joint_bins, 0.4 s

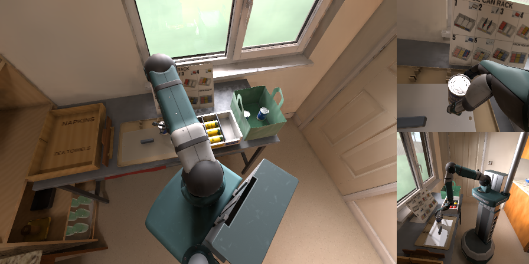R joints 28 63 119 -44 48, 512 -204 872, 42 28 -86, 42 -90 -8, 76, tips 15 1 125, 21 92 126, 4 92 125. Torso joints 805. Base. Head -52 58. Camera -18 119 1742, 32 -42 -85, -79 -61 0

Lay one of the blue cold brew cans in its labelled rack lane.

129 174 121 29 186 175 128 133 128 128 125 128 128 124 128 128 128 128 128 128 128
